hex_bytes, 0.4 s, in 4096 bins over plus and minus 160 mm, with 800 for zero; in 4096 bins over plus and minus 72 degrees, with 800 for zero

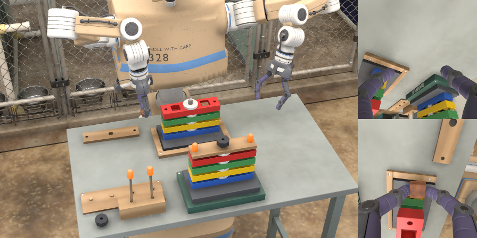R -126 1159 1441, 7 100 1, -31 1 95, 20, tips 0 -18 146, 0 18 146. L 301 1174 1508, -27 91 -30, 75 0 -66, 70, tips 0 44 146, 0 -43 147. Base. Camera 2168, -1 64 77, 100 1 0

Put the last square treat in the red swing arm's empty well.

42B7837247FF7F786BF5E80080080080080080080380680280080080072F800800800800800800800800800
